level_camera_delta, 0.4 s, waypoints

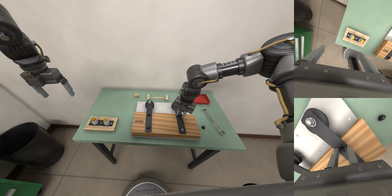R 215 516 375, 0 100 0, 81 0 -58, 27. L -416 309 342, 0 100 0, 100 0 7, 110. Base. Camera 1454, 0 70 71, 100 0 0

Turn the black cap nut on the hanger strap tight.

R500500500499490500482 L500500500 B500500500
